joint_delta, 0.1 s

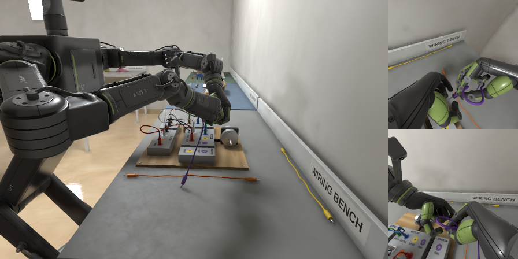R joints 70 51 -73 115 53 -44 88, 516 -61 192, 4 71 -71, 100 -3 3, 0, tips 15 38 124, 23 48 125, 6 57 126, -10 42 56, -22 41 51. L joints 90 24 -93 80 107 -53 49, 516 -40 168, -50 -49 -72, -87 33 38, 14, tips 17 -26 106, 17 -68 108, 7 -43 73, -10 -40 62, -22 -40 56. Torso joints 414. Base. Camera 518 -798 407, -6 94 -33, 100 6 0

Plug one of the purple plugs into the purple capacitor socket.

R504494498500496488501499t501514495i499496498m500492497r500499500l501500500 L504510513484513479475501t500500500i500500500m500500500r500500502l500500502 B500500500
